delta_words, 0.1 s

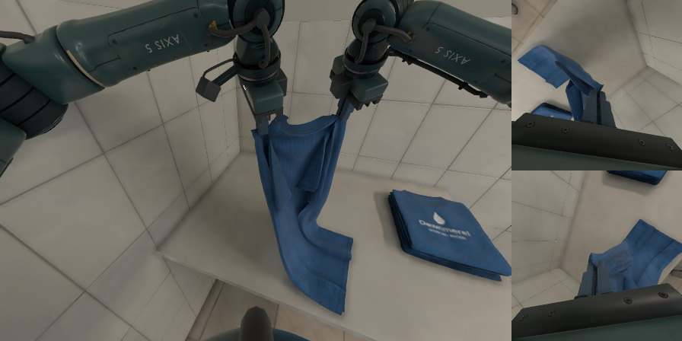R 214 153 445, 15 88 46, 31 40 -86, 5. L 13 157 373, 8 90 42, -29 -38 88, 3. Base. Head 0 36. Camera 1445, 0 59 81, 100 0 0

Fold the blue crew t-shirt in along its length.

R near 9 cw 4 open 1 L left 3 away 7 cw 4 tipleft 1 open 1 B500500500 E501500
